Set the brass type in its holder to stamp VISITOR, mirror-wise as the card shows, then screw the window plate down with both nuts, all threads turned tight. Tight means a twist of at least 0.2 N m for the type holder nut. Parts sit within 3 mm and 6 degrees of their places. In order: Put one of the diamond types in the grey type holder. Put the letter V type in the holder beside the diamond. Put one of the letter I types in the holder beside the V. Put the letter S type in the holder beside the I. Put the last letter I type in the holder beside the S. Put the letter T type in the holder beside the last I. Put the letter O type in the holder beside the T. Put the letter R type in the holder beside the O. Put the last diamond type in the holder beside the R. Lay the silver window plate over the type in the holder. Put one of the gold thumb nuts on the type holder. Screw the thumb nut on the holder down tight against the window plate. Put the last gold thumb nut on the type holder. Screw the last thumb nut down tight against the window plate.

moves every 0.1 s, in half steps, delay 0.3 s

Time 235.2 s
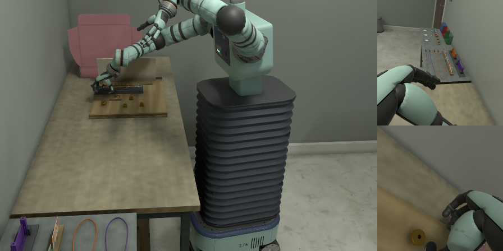C527 R403698709500600500402500519031t513510592i513570594m505536565e463651770 L461601609422563495475476594081t513510603i518411604m503411605e535578578

Rt500495499i502503499m500522501
Rm500511500
hold
Ri500501500
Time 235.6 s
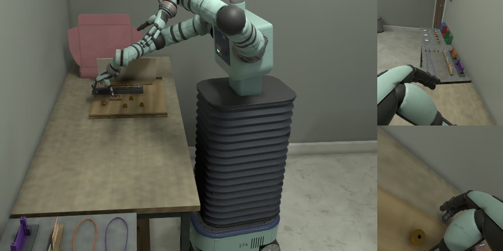C527 R403698709500600500402500519079t514492604i517587605m504579605e463651770 L461601609422563495475476594081t513510603i518411604m503411605e535578578

Rm500501500
hold
hold
Rt500502501m500499500
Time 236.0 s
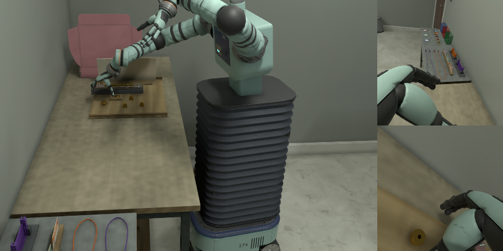C527 R403698709500600500402500519081t513490603i518589604m504590605e463651770 L461601609422563495475476594081t513510603i518411604m503411605e535578578

R503502501t500511501i500494501m500494500
R503506501t500516501i500488501m500488500
R501508502i500488501m500488500
R501508502t499511500i500488500m500488500
R503508501t499512500i500489500m500488500
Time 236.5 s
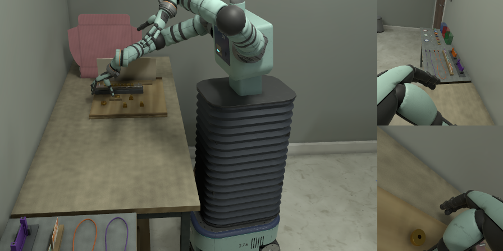C527 R403699709500600500402500519081t513493604i518588605m504588605e463651770 L461601609422563495475476594081t513510603i518411604m503411605e535578578

R503508501t500507500i500489500m500488500
R503506501t500506500i500496500m500493500
R501506502t500503500i500495500m500495500
R501506502t500502500i500498500m500499500
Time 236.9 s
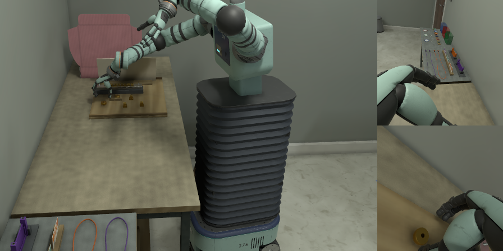C527 R403701709500600500402500519050t512509605i517571605m504572605e463652770 L461601609422563495475476594081t513510603i518411604m503411605e535578578

R503506501t501506499i500495499m500498499
R503506501t501500500i500499500m500499500
R503504501t500504500i500496500m500497500
R502504499t500499500i501500500m500499500
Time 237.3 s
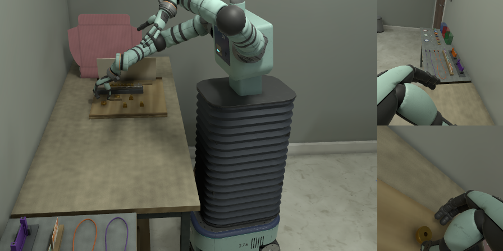C527 R403703709500600500402500519037t512515605i517565606m504564605e464653769 L461601609422563495475476594081t513510603i518411604m503411605e535578578

R500502500
R501502502i500501500
R503502501t500499500
R503500501
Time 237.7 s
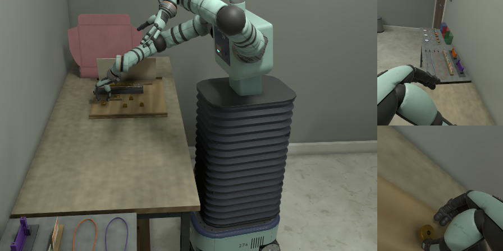C527 R403705709500600500402500519031t513518604i518561605m504562605e464654769 L461601609422563495475476594081t513510603i518411604m503411605e535578578

R503500501
R501506502
R501510502
R503510501
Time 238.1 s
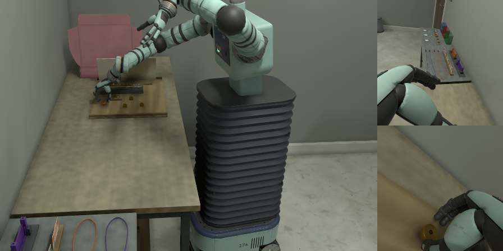C527 R403706709500600500402500519033t513517604i518562605m504563605e464654769 L461601609422563495475476594081t513510603i518411604m503411605e535578578

R503508501
R503504501
hold
R501498502
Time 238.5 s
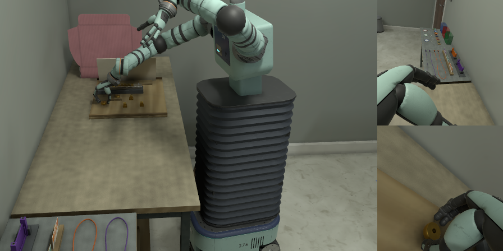C527 R403709709500600500402500519033t513517604i518562605m504563605e465655768 L461601609422563495475476594081t513510603i518411604m503411605e535578578

Rt500502500i500497500m500498500
Rt500504500i500495500m500495500
Rt500504500i500495500
Rt500504500i500495500m500495500
Rt500504500i500495500m500495500
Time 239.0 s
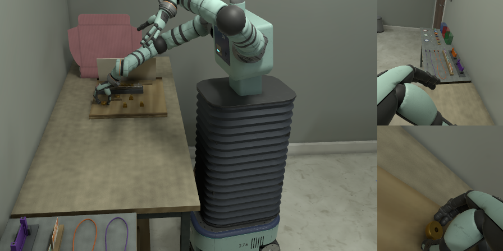C527 R403710709500600500402500519033t513517604i518562605m504562605e465656768 L461601609422563495475476594081t513510603i518411604m503411605e535578578

Ri500495500m500495500
Rt500499500i500499500m500495500
Rt500501500i500498500m499500500
Rt500506499i500496499
